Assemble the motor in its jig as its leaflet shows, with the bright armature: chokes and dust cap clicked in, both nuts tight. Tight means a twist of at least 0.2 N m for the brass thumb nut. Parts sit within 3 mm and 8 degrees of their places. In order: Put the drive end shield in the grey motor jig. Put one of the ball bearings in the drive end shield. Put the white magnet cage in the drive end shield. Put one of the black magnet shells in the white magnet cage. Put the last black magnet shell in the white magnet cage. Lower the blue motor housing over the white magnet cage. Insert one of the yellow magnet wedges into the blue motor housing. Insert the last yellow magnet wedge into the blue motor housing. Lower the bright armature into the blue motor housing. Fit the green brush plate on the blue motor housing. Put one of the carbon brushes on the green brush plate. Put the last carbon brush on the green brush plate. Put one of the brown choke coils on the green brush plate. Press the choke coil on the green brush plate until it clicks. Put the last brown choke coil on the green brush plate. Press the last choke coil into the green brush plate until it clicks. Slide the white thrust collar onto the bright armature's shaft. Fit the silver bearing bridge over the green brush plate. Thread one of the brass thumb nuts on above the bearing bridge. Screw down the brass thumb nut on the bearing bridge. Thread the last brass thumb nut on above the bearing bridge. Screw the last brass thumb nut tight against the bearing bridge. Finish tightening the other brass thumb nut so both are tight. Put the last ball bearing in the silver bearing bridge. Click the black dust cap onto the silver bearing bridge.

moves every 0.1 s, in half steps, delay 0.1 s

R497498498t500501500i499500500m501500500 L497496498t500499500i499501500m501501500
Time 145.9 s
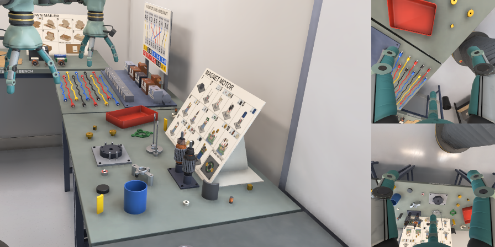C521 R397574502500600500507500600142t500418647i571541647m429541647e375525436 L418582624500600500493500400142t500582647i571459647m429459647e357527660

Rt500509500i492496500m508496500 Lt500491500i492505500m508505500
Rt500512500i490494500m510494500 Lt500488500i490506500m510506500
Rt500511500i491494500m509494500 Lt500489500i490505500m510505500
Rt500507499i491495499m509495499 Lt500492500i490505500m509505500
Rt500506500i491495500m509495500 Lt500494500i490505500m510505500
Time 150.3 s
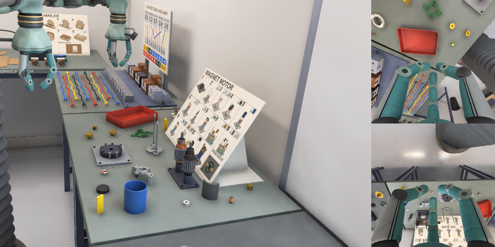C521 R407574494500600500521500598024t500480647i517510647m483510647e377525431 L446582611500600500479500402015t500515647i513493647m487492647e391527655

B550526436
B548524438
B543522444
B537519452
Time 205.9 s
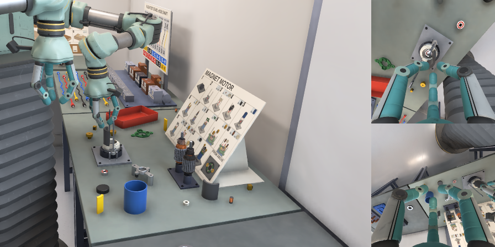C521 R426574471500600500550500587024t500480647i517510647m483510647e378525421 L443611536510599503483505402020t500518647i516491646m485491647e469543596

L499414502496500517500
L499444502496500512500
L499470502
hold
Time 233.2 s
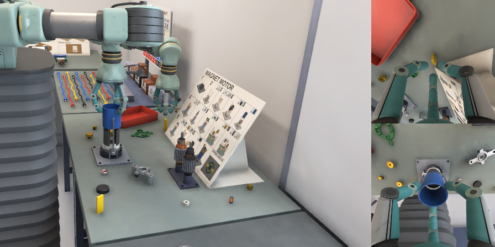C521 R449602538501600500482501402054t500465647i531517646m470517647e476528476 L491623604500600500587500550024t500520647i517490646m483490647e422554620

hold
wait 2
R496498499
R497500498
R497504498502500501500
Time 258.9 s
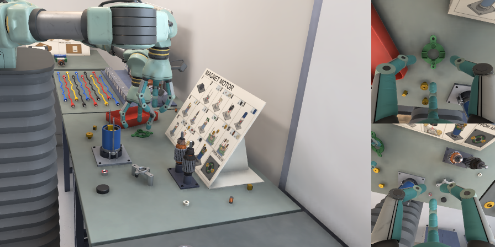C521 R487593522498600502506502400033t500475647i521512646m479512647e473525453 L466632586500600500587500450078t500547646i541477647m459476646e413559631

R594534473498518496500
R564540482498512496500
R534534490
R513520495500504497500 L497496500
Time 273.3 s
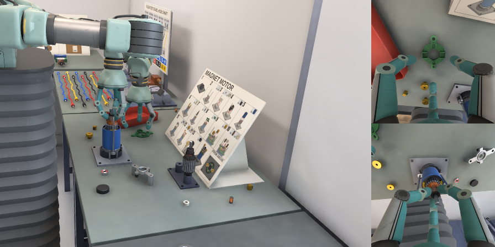C521 R449609540500599487483487402015t500488643i517509646m487509646e476537484 L466632587500600500587500450078t500547646i541477647m459476646e413559631

R498514499t500521486i480483487
R496516499
R496514499
R497512500i478484486m518487488
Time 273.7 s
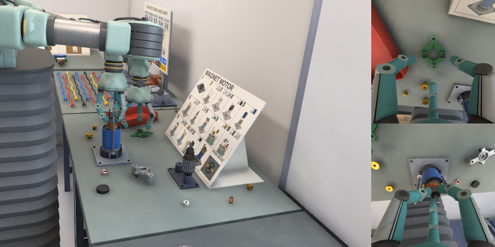C521 R449612539500599487483487402014t500490643i518508647m486504645e476539484 L466632587500600500587500450078t500547646i541477647m459476646e413559631

R498510499t500508496i472490483m524493485
R500510497i480495488m521494487
Rt500486510i501507504m499506504
R498500496t500484509i499506504m501505504
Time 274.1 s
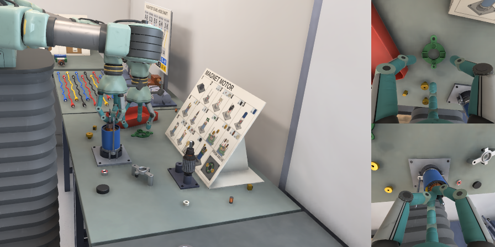C521 R449613540500599487483487402000t500500637i510500643m490500643e475540484 L466632587500600500587500450078t500547646i541477647m459476646e413559631

Ri498505503
R496504495i496502502m504503502
Rt500497501i496501501m504501501
Ri495500501m505501501
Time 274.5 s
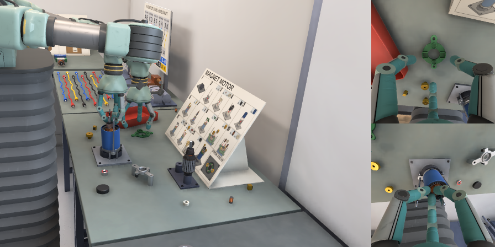C521 R449613540500599487483487402008t500484646i511503646m490502646e475539484 L466632587500600500587500450078t500547646i541477647m459476646e413559631

Ri494500500m506500500
Rt500503499i493500497m506500497
Rt500512495i483494490m516494490
R498508496t500519490i475489481m524490482
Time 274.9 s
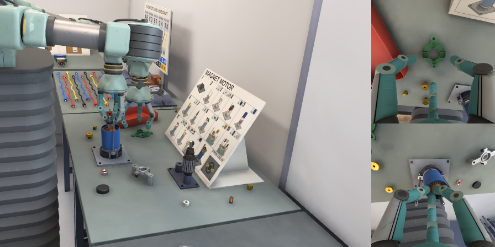C521 R449613540500599487483487402003t500485646i507502646m494499646e475539484 L466632587500600500587500450078t500547646i541477647m459476646e413559631

Rt500517491i477489483m523491483
Rt500508496i485494491m515495491
Rt500497502i501503502m499504502
Rt500499502i500502502m500503502
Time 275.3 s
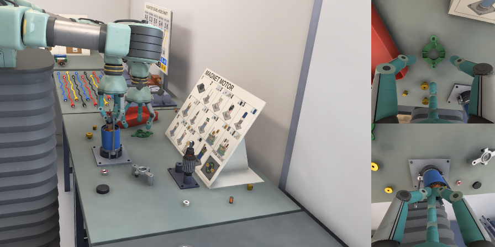C521 R449613540500599487483487402000t500489645i506500645m495499644e475540484 L466632587500600500587500450078t500547646i541477647m459476646e413559631

Rm500503502
Rt500503500
R496504495t500504500
Rt500505500i500501501m500502501
R496504495t500505500i502503501m498503501
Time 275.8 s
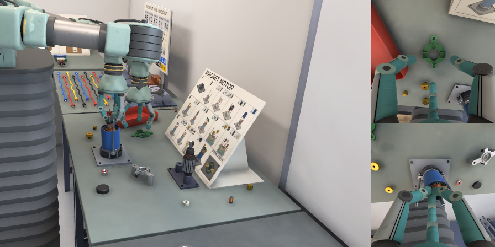C521 R449613540500599487483487402000t500488648i506501646m494500646e475539484 L466632587500600500587500450078t500547646i541477647m459476646e413559631

R498498499500500500500t500506499
Rt500504498i499500499m501501499
Rt500504497i497499498m503499498
Ri496498498
R498498496m503498498
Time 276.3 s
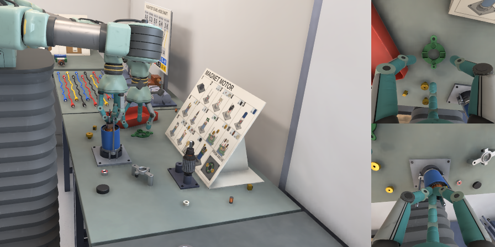C521 R449613540500599487483487402000t500491647i507503646m493502646e475539485 L466632587500600500587500450078t500547646i541477647m459476646e413559631

Rt500504498
R498498499i497498498
R499498502
R499498504
R500496507
R500496507
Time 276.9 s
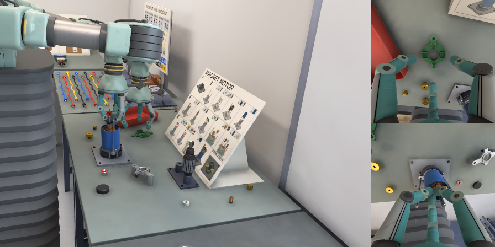C521 R449613541500599487483487402000t500491647i507502646m493502646e475539485 L466632587500600500587500450078t500547646i541477647m459476646e413559631

R500496507
R500496507i496498498
R500496507
R500496507
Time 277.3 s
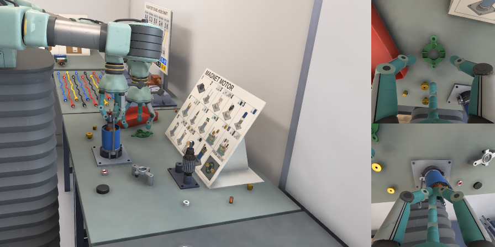C521 R450612542500599487483487402000t500491647i507503646m493502646e475539486 L466632587500600500587500450078t500547646i541477647m459476646e413559631

R500496507
R500496507
R500498507m504498498
hold
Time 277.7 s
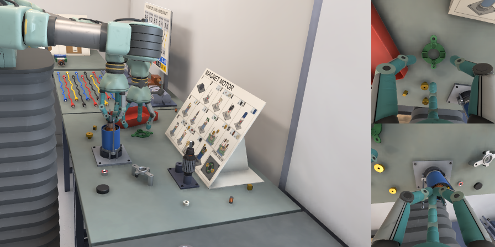C521 R450612543500599487483487402000t500491647i506503646m493502646e475539487 L466632587500600500587500450078t500547646i541477647m459476646e413559631

R498498503
hold
hold
hold
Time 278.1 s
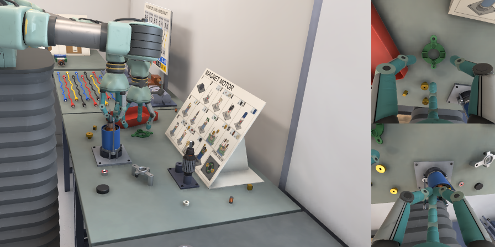C521 R450612544500599487483487402000t500491647i507503646m493502646e475539488 L466632587500600500587500450078t500547646i541477647m459476646e413559631

R498484499
R498468499
R498444496501500498500
R491432491502500497500
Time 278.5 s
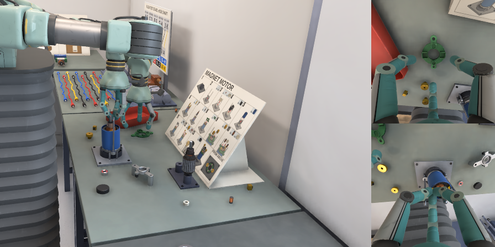C521 R450610544500599487483487402000t500491647i507503646m493502646e475538488 L466632587500600500587500450078t500547646i541477647m459476646e413559631

R476440478509500491500t500500499i501500500m499500500
R455462463514498483500t500492500i508505501m491505501
R438496449522498476500t500487500i513508501m486508501
R431522442524498473500i512507501
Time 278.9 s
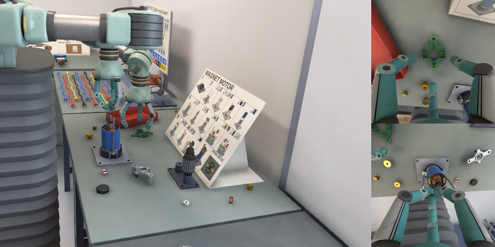C521 R446601541506600492483493402009t500486646i510505646m489505646e475532485 L466632587500600500587500450078t500547646i541477647m459476646e413559631

R441538451521498478500t500493500
R459538468515500486500
R477526484m499501500
Rm500501500
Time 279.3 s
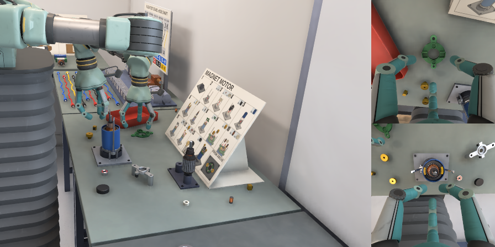C521 R438607534518598503484506401030t500477646i520511647m479510647e476535484 L466632587500600500587500450078t500547646i541477647m459476646e413559631

R495504497i500501500
hold
hold
hold
R497514500
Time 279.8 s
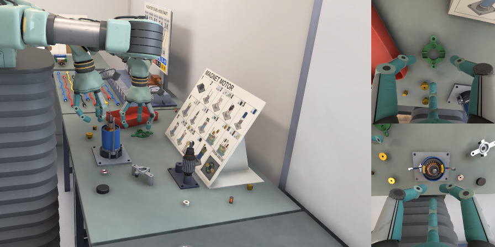C521 R437608533519598504484507402030t500477647i520512647m480511647e476537484 L466632587500600500587500450078t500547646i541477647m459476646e413559631

R496534502
R496560502
R497580500
R500588500
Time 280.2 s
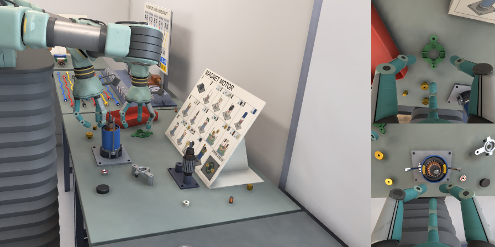C521 R437614534519598504484507402030t500477646i520512647m480511647e475541485 L466632587500600500587500450078t500547646i541477647m459476646e413559631

R501588498
R501572498
R503556500
R504534501
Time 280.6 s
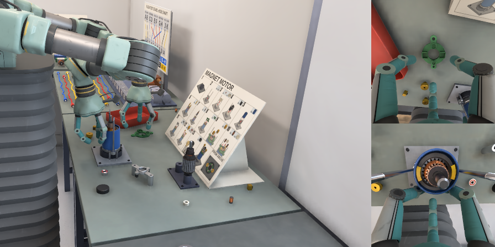C521 R437628534518598504484507402030t500477646i520512647m480511647e474551485 L466632587500600500587500450078t500547646i541477647m459476646e413559631

R504520501
R504508501
hold
R502498501
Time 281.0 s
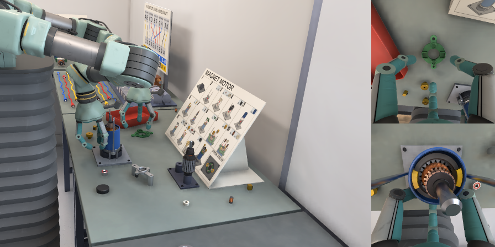C521 R438632534519598504484507402030t500477646i520512647m480511647e473554484 L466632587500600500587500450078t500547646i541477647m459476646e413559631

R502498501
hold
hold
hold
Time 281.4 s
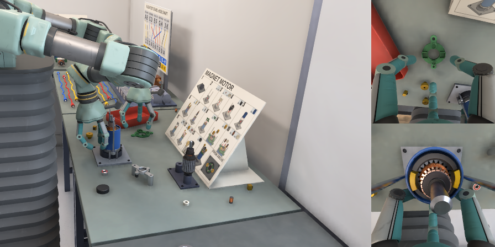C521 R439632534519598504484507402030t500477646i520512647m480511647e473554483 L466632587500600500587500450078t500547646i541477647m459476646e413559631

R497498498 L498508499
R492496497 L497518498
R491488496 L497532498
R491476496 L498540496
R494452498 L498538499
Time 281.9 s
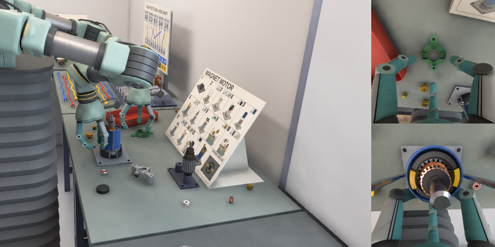C521 R438632534519598504484507402030t500477646i520512647m480511647e473554484 L466635587500600500587500450078t500547646i541477647m459476646e413561631

R496428499 L498530499t500496500i496502500m503502500
R497404500 Lt500489500i490506500m510506500
R500392500 Lt500496500i495503500m505503500
R500406500 Li499500500m502501500
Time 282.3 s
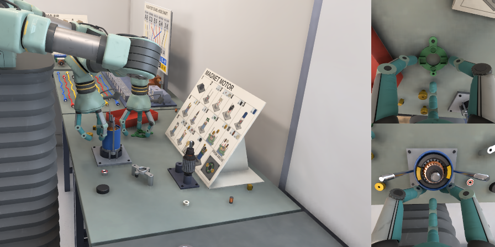C521 R438622534519598504484507402030t500477646i520512647m480511647e475547484 L466640586500600500587500450070t500542646i537479647m462478647e412564629

R500424497 Lt500499500i499501500m501501500
R505424493 Lt500494499i494504499m505503499
R516412487499498502500t500503500i497498500m503499500 Lt500491499i490506498m509506498
R541412470499500504500t500503499i495497498m505498498
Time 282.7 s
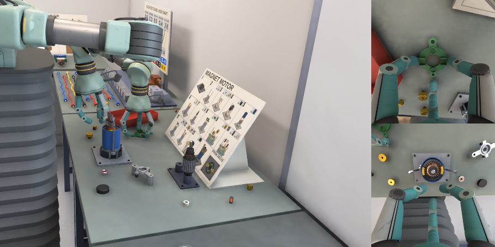C521 R438608534519598504484507402030t500477646i520512647m480511647e476537484 L466640586500600500587500450065t500541647i536479647m467481646e412564629

R562424450497500508500t500502500i498498500m503499500 Lt500492499i491508498m506503499
R579450429498500510500t500502499i496498498m504498498 Li493510498
R588472413498500510500t500501501i501500501m500500501
R586488399498500513500
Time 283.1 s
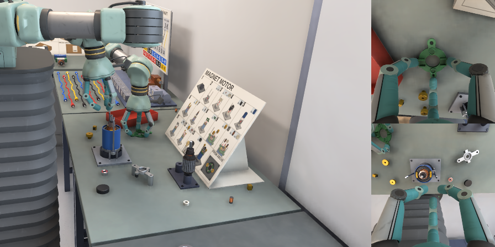C521 R447596528515599503484505401023t500480646i516509646m484510646e476527468 L466640587500600500587500450058t500539647i533477647m474485645e412564629

R580494390498500513500
R572496384498500513500 L498494499
R562498380498500510500 L497490500
R546498379498500510500 L497484500
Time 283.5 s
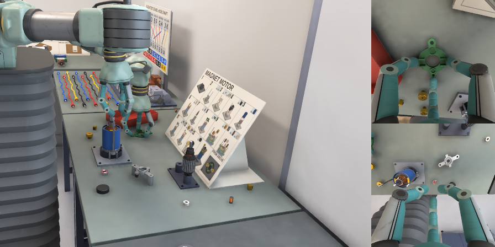C521 R462594508507600502484503401023t500480647i517510647m483510647e467526435 L466640586500600500587500450057t500540647i534478647m474485645e412564629

R533498387498500510500 L497478500i494511498
R523496408497500508500 L497478500
R519498438498500506500 L497480500
R513496468498500503500 L499486502
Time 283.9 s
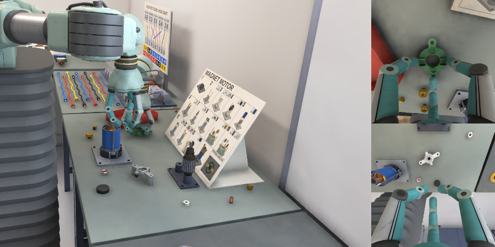C521 R468595490501600501484501401023t500480647i517510647m483510647e458527420 L466637586500600500587500450057t500540647i534479647m475485645e412562630

hold
hold
L497496500
hold
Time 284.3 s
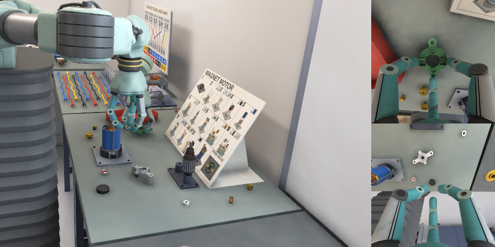C521 R469594487500600500484500401023t500480647i517510647m483510647e457527418 L466636586500600500587500450057t500540647i534479647m475485645e413562630

R496498499
hold
hold
R496498502
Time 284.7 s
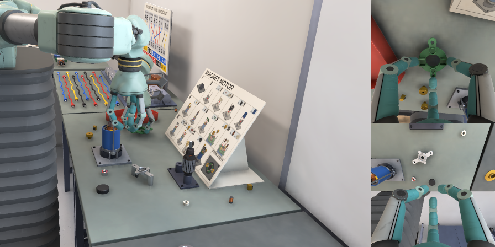C521 R469595487500600500484500401023t500480647i517510647m483510647e457527418 L466636586500600500587500450057t500540647i534479647m475485645e413561630

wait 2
L494484488500490500500
L490470473500478500500
L484444450498462499500
L478426431498448499500
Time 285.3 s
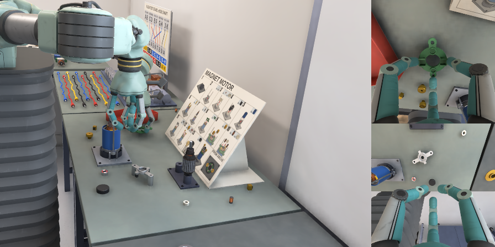C521 R469595487500600500484500401023t500480647i517510647m483510647e457527418 L465635585499600500589500454057t500540647i534479647m475485645e413561630

L474410418498438499500
L472404412500432500500
L473402410500430500500
L470404410498430499500
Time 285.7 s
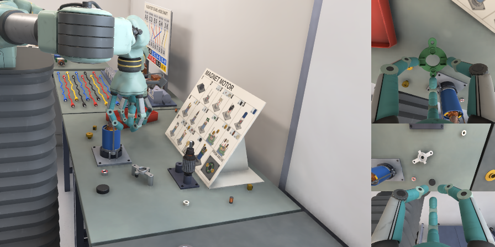C521 R469595487500600500484500401023t500480647i517510647m483510647e457527418 L462622572501600499599499484057t500540647i535479647m475485645e416557627

L471404409498430499500
L470406408497428500500e539486442
L469414402497424500500e542486429
L466428395497420500500e544484421
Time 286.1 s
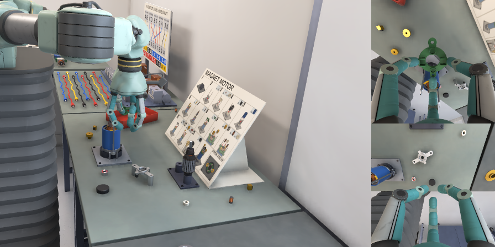C521 R469595487500600500484500401023t500480647i517510647m483510647e457527418 L457605556502600499596499528057t500540647i535479647m475485645e424553617

L467452394497420500500e540484423
L469476402497424500500e534490424
L476502427497442500500e521506442
L483516451497460500500e512508462
